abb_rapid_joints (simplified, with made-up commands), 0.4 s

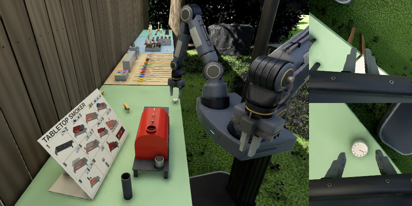R joints 30 19 -32 132 1 15 -98, 195 -428 62, 0 1 -100, -60 80 1, 59. L joints 17 -12 -7 114 -21 71 2, 272 387 298, 0 0 -100, -34 94 0, 16. Torso joints 575. Base. Camera 618 729 675, -20 -85 -48, -97 23 -1
T_ROB_R: MoveAbsJ [30.4,18.8,-32.1,132.0,1.4,14.9,-98.1], v10, fine, tool0;
T_ROB_R: g_MoveTo 59.5;
T_ROB_L: MoveAbsJ [17.3,-12.3,-6.8,114.2,-20.9,70.8,1.6], v10, fine, tool0;
T_ROB_L: g_MoveTo 15.5;
Set_torso [575.5];
Set_base [0.0,0.0,0.0];

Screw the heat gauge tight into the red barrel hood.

T_ROB_R: MoveAbsJ [32.5,20.3,-30.5,131.9,1.9,12.9,-99.7], v30, fine, tool0;
T_ROB_L: MoveAbsJ [17.3,-12.3,-6.8,114.2,-21.0,70.8,1.6], v10, fine, tool0;
Set_base [0.0,-0.2,0.0];
